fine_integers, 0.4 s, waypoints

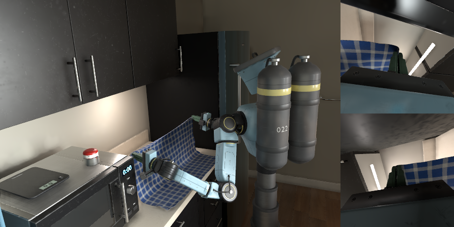R 477 228 1176, 86 49 14, 11 8 -99, 2. L 66 702 1158, 82 55 12, -11 -5 99, 2. Camera -1141 861 1678, 93 -27 -26, -30 -95 -7
47723,22785,117606,-12855,7555,-8455,181,6578,70214,115807,7897,15200,16941,192

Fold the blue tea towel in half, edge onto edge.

47723,22785,117605,-12851,7559,-8467,0,6554,70218,115783,7897,15203,16953,2
